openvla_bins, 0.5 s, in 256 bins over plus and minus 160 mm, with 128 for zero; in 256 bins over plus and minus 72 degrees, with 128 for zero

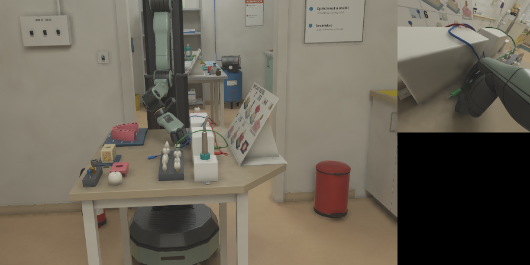R -73 55 1896, 31 86 41, 50 22 -84, 17, tips 22 31 129, 23 82 130, 8 52 89, -13 48 79. Base. Camera 550, -3 -96 -26

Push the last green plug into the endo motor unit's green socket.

115 128 132 124 111 128 36 128 128 128 128 128 128 128 128 128 128 128 128 128 128 128
